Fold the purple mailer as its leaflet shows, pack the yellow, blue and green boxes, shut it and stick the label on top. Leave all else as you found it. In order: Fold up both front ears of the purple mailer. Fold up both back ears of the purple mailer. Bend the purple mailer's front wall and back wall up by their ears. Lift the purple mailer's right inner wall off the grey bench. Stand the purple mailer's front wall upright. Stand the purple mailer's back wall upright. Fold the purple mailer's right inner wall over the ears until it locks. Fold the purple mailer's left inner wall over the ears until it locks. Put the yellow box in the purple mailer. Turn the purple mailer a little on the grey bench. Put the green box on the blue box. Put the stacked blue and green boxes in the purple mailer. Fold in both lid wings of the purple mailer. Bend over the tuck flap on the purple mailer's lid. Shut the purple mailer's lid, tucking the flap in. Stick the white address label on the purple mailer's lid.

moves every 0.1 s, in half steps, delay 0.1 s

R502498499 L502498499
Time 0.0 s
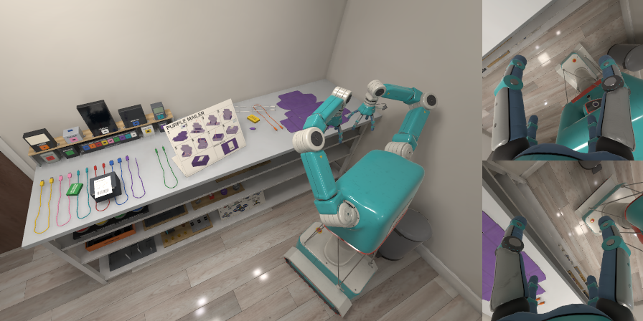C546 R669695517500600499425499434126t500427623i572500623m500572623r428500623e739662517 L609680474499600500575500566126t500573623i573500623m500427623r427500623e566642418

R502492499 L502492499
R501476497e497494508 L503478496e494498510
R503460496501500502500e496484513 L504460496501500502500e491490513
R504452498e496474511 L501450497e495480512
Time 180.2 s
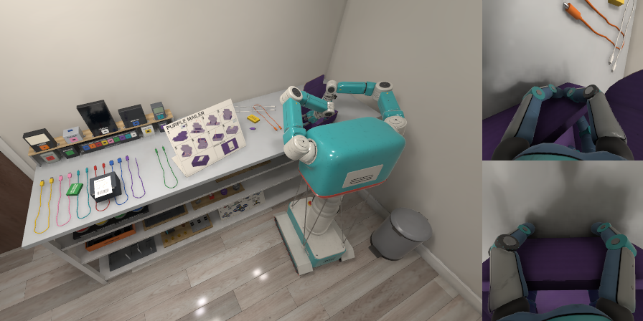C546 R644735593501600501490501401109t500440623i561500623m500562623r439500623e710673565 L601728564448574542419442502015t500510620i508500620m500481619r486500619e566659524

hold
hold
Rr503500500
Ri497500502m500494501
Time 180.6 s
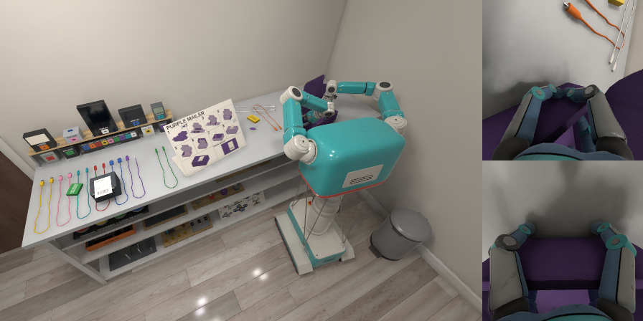C546 R644735593501600501490501400109t500440623i561500623m500562623r439500623e710673565 L601729564448575541419442502015t500510620i508500620m500481619r486500619e566659524

hold
Ri496500502
Rm500494501
Rm500494501 Lt500478483i470500472m500527482r529500477
Rr501500500 Lt500491495i487500492m500511495r513500493
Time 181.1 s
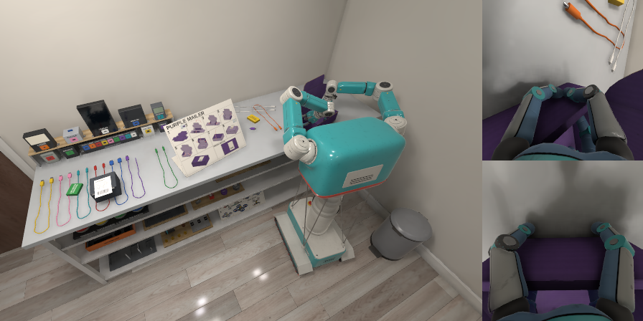C546 R644735593501600501490501400108t500440623i562500623m500561623r440500623e710673565 L601729564448575541419442502015t500510620i508500620m500481619r486500619e566659524

Rt500499500 Lt500501500i501500500m500499500r499500500
Rr500500501 Lt500502500i502500500m500498500r498500500
Lt500503500i503500500m500497500r497500500
Ri496500501 Lt500504500i504500500m500496500r496500500
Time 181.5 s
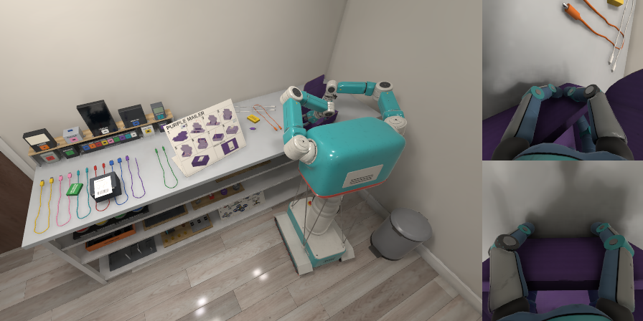C546 R644735593501600501490501400108t500439623i561500624m500560623r440500623e710673565 L601728564447574541419441503018t500511620i510500620m500479619r484500619e566659524

Lt500517502i519500502m500485503r485500503
Ri496500500r499500500 Lt500521502i523500502m500480504
Rm500495502 Lt500520502i518500502m500484504r489500503
Rt500501500 Lt500508501i509500501m500494502
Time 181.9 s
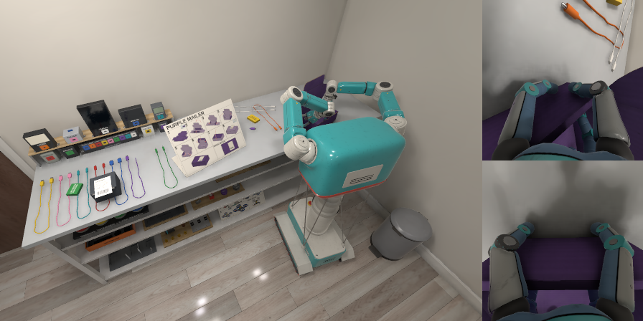C546 R644734593501600501490501400108t500439623i560500624m500560623r441500624e710673565 L601728564447574541420441504043t500525622i523500622m500468621r474500621e566659524

Lt500500501m500503501r498500501
Rr498500500 L496532502r498500500
R497518499503502496500i499500501m500496502 L496528502511496512500t500498500m500504500r499500500
Rm500496501 L496522502511494508500m500504500r499500500
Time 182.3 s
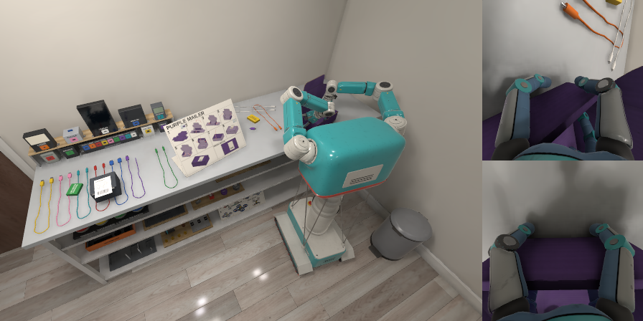C546 R644734593501600500490500400107t500440623i559500623m500560623r440500623e710673565 L601728565447574541420440504055t500532623i531500623m500464623r469500623e566659524

L498514501510494506500
Ri499500501m500497501 L500508500508494503500m500503500
Rr497500500 L502502499505494497500
Rm500497501 L507496496503494487500
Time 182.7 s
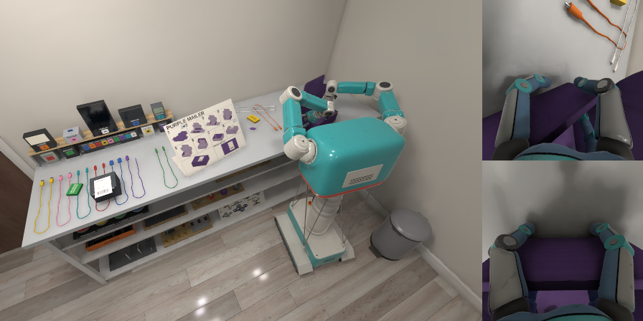C546 R644734593501600500490500400107t500440623i560500623m500560624r440500623e710673565 L601729564449576540418443502051t500532623i531500623m500467623r469500623e565659524

Ri498500500r497500499 L512490492498496479500
L511488490494496474500
L511490490493496472500
Rm500497501 L509492495495498480500
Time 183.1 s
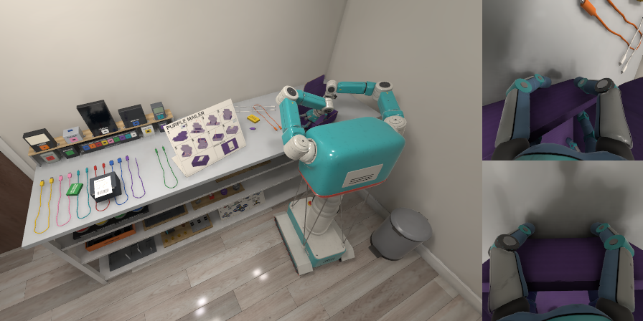C546 R644735593501600500490500400107t500440623i560500623m500560623r439500623e710673565 L604727562460584536410457501050t500532623i531500623m500468623r469500623e559659523

Rr499500500 L505494497497500490500
Rt500499500
L500500500499500498500
Ri499500500
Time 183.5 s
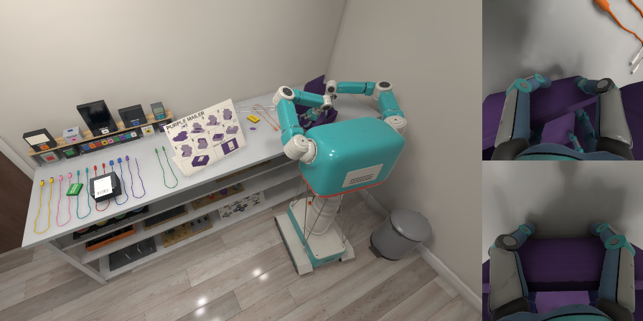C546 R644735593502600500490500401107t500440623i560500623m500560623r438500623e710673565 L605726562468589534406466501050t500532623i531500623m500468623r469500623e555659523

Rr500500501
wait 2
Ri499500501 L497500499
Rm500497500r501500500 L499500498
L499500498
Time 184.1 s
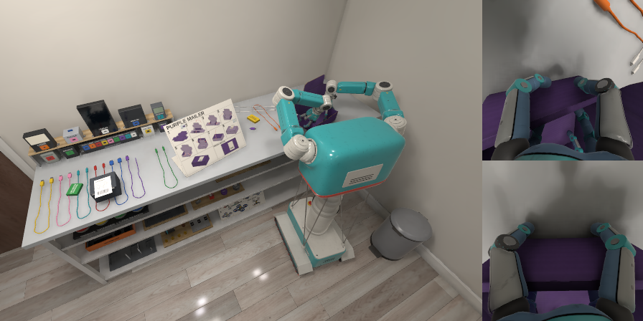C546 R644735593501600500490500400108t500439623i560500623m500560623r438500623e710673565 L605726561469589533406467501050t500532623i531500623m500468623r469500623e555659523

hold
Rt500501500m500497501
hold
R499512498r502500501 L499492498496500497500t500508500i508500500m500492500r492500500
R498504496504500494500 L502476495491500491500t500516500i516500500m500484500r483500500
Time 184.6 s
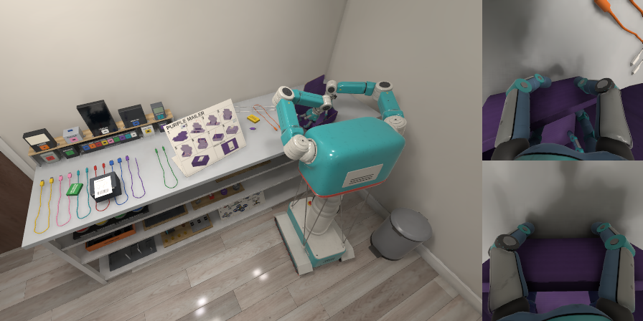C546 R644735593501600501490501400108t500439623i561500623m500561622r438500623e710673565 L605727561469589533406466501050t500532623i531500623m500468623r469500623e555659523

R500486496507498492500 L503460487486498485500t500522500i522500500m500478500r478500500
R502464495507498492500 L501444479480494479500t500516500
R503436496506498495500m500500501 L492442466478484475500e456480484
R504416498i501500500m500502500r500500499 L476454452480466474500
